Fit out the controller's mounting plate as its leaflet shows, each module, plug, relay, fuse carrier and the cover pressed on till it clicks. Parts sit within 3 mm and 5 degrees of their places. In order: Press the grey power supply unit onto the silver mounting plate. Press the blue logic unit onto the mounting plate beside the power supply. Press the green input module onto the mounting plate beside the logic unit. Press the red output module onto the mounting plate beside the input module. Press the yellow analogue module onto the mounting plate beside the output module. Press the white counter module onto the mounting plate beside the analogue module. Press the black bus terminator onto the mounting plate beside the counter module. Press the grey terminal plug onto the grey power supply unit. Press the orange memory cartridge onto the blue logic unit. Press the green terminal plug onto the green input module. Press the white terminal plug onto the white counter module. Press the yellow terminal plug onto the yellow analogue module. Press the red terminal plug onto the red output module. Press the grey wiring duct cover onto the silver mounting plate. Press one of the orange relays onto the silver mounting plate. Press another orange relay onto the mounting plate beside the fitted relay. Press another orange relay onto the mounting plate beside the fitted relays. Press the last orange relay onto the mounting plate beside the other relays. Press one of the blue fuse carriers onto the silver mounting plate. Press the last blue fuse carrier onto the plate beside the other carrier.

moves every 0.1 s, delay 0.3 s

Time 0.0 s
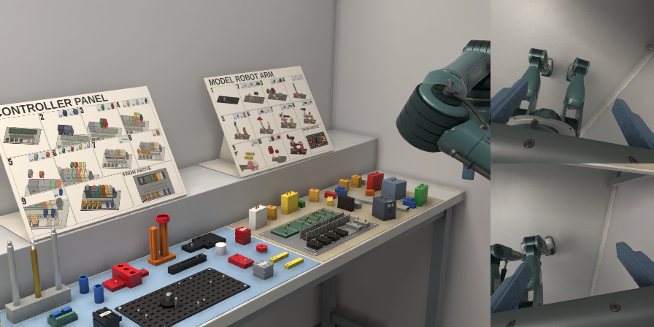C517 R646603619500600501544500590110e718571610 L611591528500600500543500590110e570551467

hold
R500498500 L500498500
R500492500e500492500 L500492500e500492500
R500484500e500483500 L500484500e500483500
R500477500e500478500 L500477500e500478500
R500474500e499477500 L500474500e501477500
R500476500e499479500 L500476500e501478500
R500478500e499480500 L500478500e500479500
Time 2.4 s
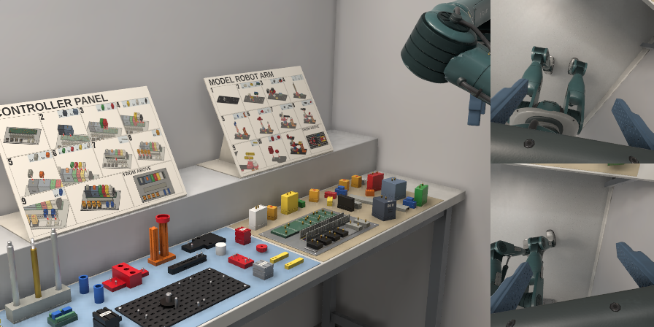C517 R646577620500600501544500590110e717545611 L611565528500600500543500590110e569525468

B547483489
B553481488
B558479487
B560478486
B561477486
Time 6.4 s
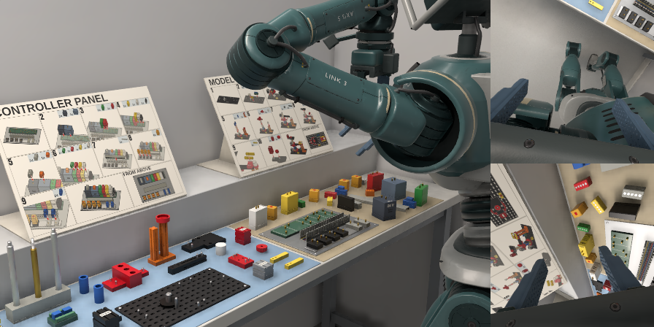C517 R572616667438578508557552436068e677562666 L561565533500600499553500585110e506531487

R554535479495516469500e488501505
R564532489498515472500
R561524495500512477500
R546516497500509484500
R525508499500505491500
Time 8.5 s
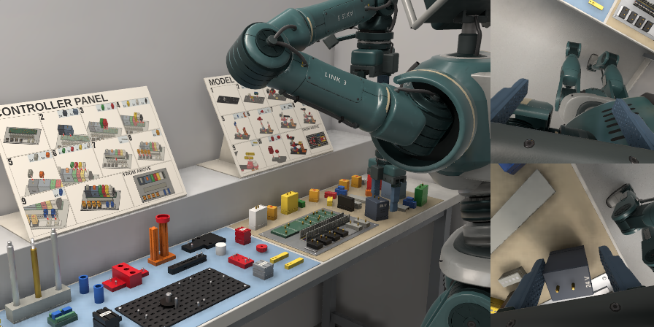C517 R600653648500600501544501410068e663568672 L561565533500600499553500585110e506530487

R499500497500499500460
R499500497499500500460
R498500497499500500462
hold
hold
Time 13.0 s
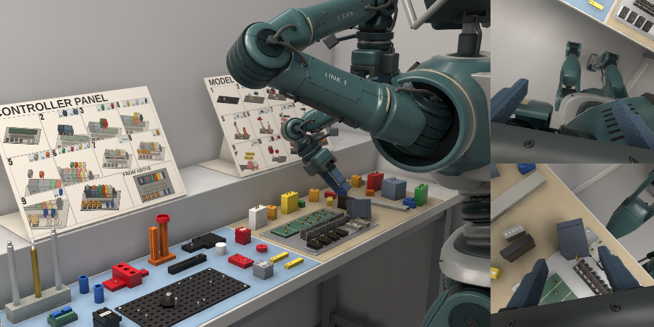C517 R569639643563576486521466409066e601569668 L561565533500600499553500585110e506530487

R504504499
R508509498
R513515496499501500500
R517520495498501500500
R519522495
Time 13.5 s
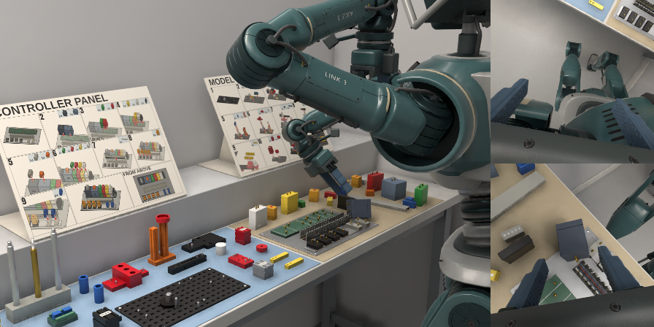C517 R570640643564576486521466408066e602569668 L561565533500600499553500585110e506530487

R518521495
R515518496
R512514498
R506508499
R502503499500500500460
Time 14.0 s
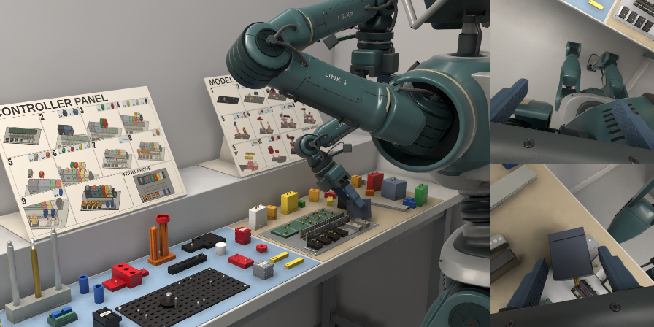C517 R580652640564576484520464409066e608575670 L561565533500600499553500585110e506530487

R501501499500500500460
R500500500500500500460
R500500500500500500460
R500500500500500500460
R500500500500500500490
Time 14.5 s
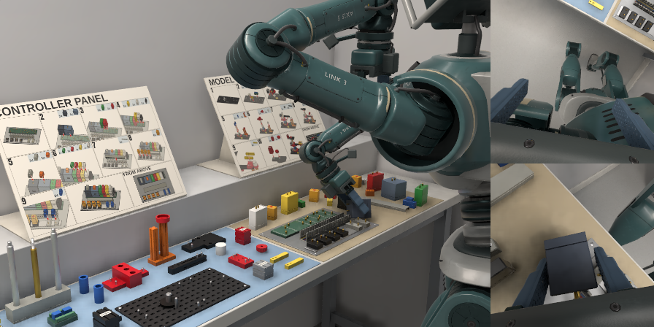C517 R582654640564576484520464409047e609576670 L561565533500600499553500585110e506530487

R500499500500500500490
R500492500500500500490
R500485500
R500483500
R500486500500499501500
R501493502499496505500
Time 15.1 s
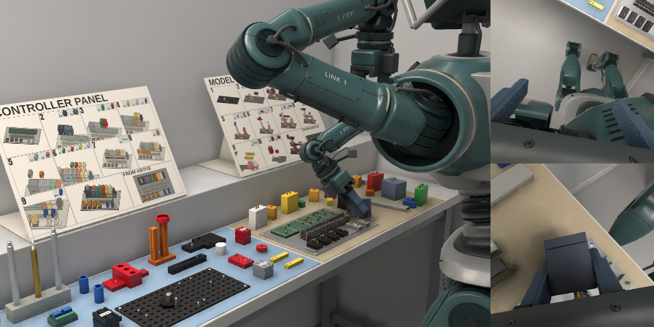C517 R582653640564576485520464409044e609575670 L561565533500600499553500585110e506530487

R503499504499493510500
R505502506497489517500
R506503507495484522500
R507502507493482525500
R507502507491482525500
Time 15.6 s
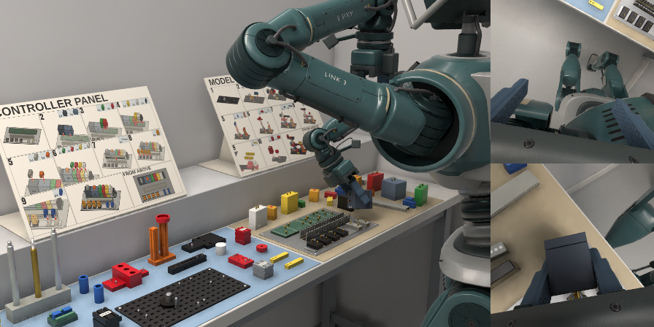C517 R583648641558581488528466410044e614572672 L561565533500600499553500585110e506530487

R507501506488481524500
R507501504486481523500
R508500503484481522500
R509499502482481520500
R509498502480481519500
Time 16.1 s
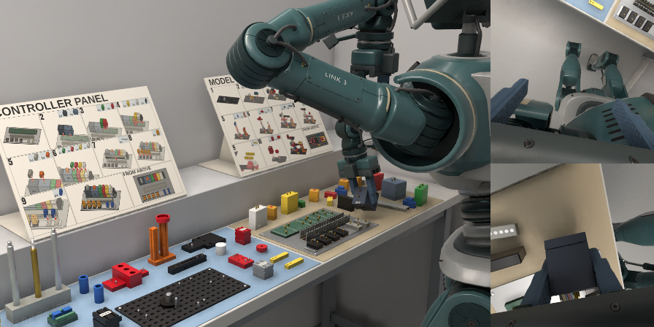C517 R587649645517597486572478434044e646568676 L561565533500600499553500585110e506530487

R510498502478481517500
R512498501477480514500
R512498501477480512500
R512503501477482510500
R510509500480485508500e482509505
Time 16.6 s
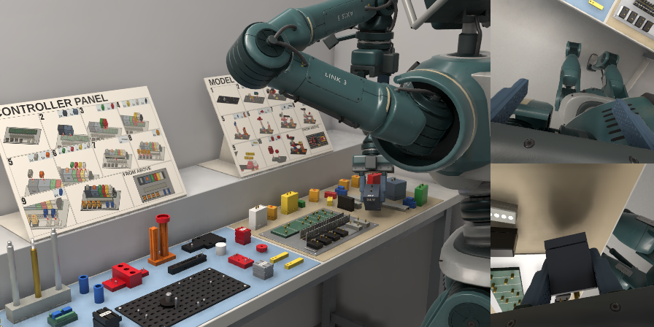C517 R592648646494588452595491470044e663567672 L561565533500600499553500585110e506530487

R507511500486490505500
R503508501493495502500
R502505500
R501502499500499500500
hold
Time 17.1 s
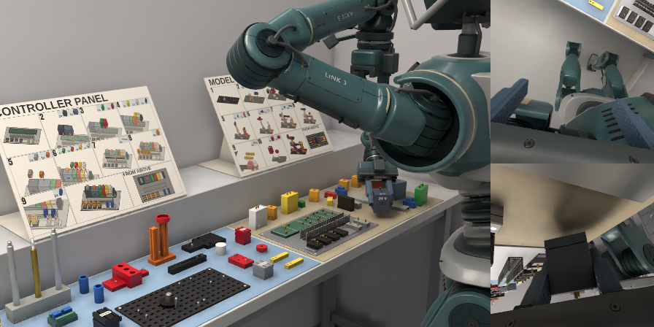C517 R597652647498565424600500498044e656571674 L561565533500600499553500585110e506530487

hold
R500502501
R500505501500499500500
R500507500
R501506500
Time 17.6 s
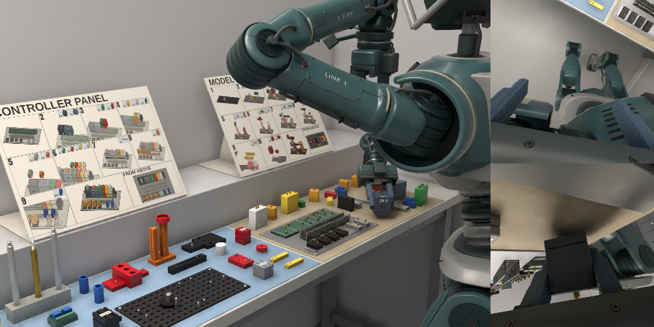C517 R598653647499565424600500499044e655572674 L561565533500600499553500585110e506530487

R501504500
R500502500
hold
hold
R500501500500500501514
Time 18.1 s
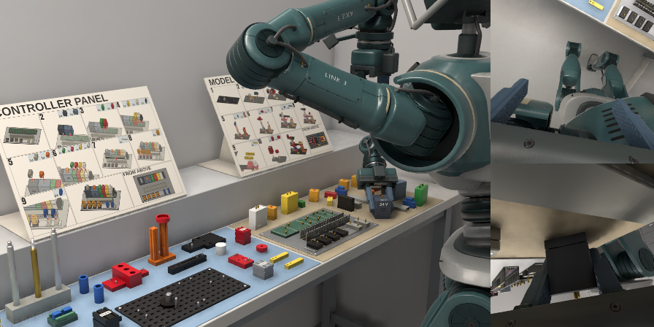C517 R598656647500565424600500500044e654573674 L561565533500600499553500585110e506530487

hold
hold
hold
R500498500
R500491500
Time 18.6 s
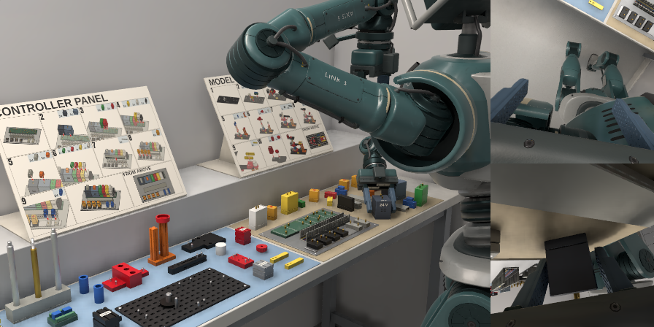C517 R598656647500565424600501500058e654573674 L561565533500600499553500585110e506530487

R500482500
R500469500
R500462501501500499503
R501472501505500499500
R501488500511500500500
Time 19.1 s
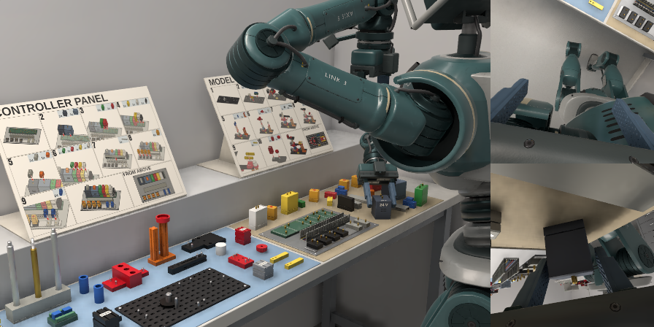C517 R598650647499565424600501500058e656572674 L561565533500600499553500585110e506531487

R500500501520500500500
R500504503528500500500
R500505503533500500500
R500504504534500500500
R499502505532500500500
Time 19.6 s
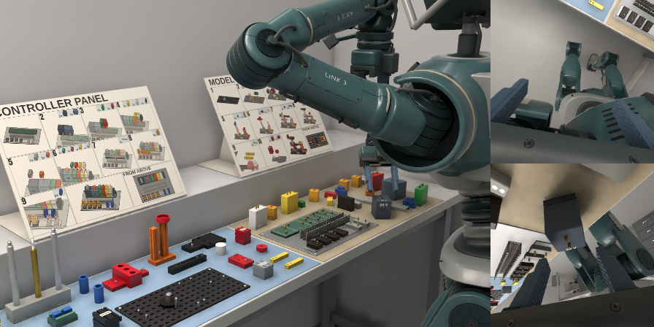C517 R598641648500581441600500500061e664566672 L561565533500600499553501585110e506531487

R499501505529500501500
R499502504520500501500
R500504502510501500500
R500503501504501500500
hold
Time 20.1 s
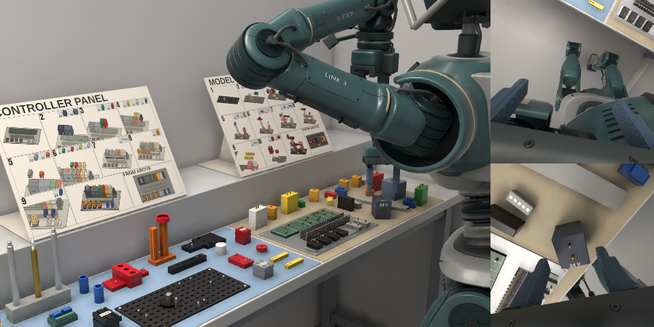C517 R598643649500600494600500500061e667565671 L561565533500600499553500585110e506530487

hold
R501505500500499500500
R500510500
R500515500
R500518500501500500500
